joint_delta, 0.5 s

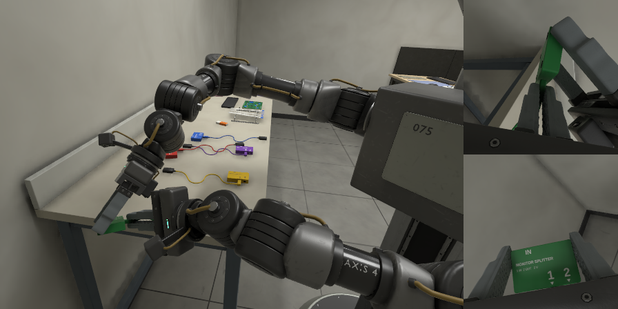R joints 107 51 -110 95 -36 -12 -29, 718 -326 121, 74 24 -63, -12 -87 -48, 69. L joints 72 -18 -62 50 -28 -19 -52, 663 -313 109, 47 -80 -36, -13 -47 87, 6. Torso joints 629. Camera 755 105 454, -54 -71 -44, -81 59 5

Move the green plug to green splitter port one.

R505503500509487510507490 L481514502556500459520494
